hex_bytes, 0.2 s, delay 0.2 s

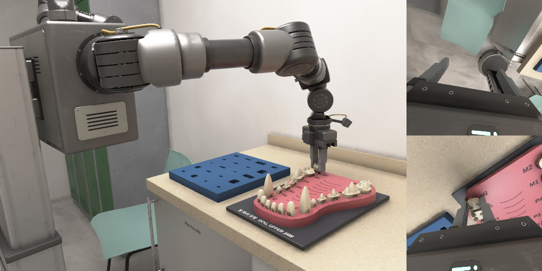R 341 340 952, 0 100 0, 28 0 -96, 28. L -360 132 1416, 0 100 0, 65 0 -76, 110. Base. Camera 400, -1 23 97, 100 5 0

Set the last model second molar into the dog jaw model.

8017FF81C800800800FFF800800800800800800000800800800
